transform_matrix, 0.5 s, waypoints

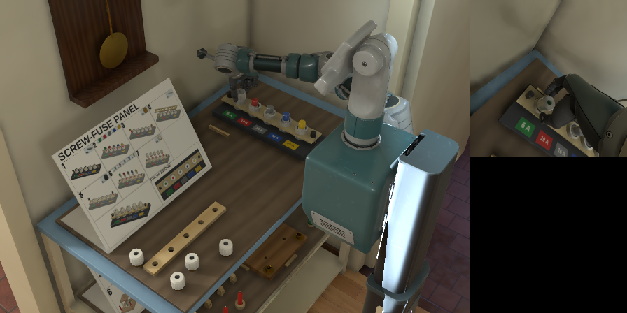R 655 -374 92, 0 1 -100, 13 -99 0, 42, tips 13 18 124, 24 76 125, 7 76 125, -10 40 62, -22 40 56. Base. Camera -354 931 1309, 46 -58 -67, -79 -62 0
matrix: 0.992 0.128 0.004 0.655 0.128 -0.992 0.005 -0.374 0.005 -0.005 -1.000 0.092; gripper: 0.042; thumb: 0.013 0.018 0.124; index: 0.024 0.076 0.125; middle: 0.007 0.076 0.125; ring: -0.010 0.040 0.062; little: -0.022 0.040 0.056
base: 0.000 0.000 0.000

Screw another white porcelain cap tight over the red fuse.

matrix: 0.992 0.128 0.004 0.655 0.128 -0.992 0.005 -0.375 0.004 -0.004 -1.000 0.103; thumb: 0.015 0.019 0.125; index: 0.024 0.075 0.125; middle: 0.007 0.075 0.125; ring: -0.010 0.040 0.065; little: -0.021 0.039 0.060
